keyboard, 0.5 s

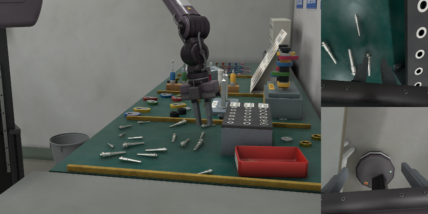R -489 307 808, 0 100 0, -99 0 -13, 110. L 130 335 1216, 15 99 -8, 87 -17 -47, 25. Base. Camera 1311, 0 23 97, 100 1 0

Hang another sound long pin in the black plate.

L> a7 f23 w3 k3 q4 j7
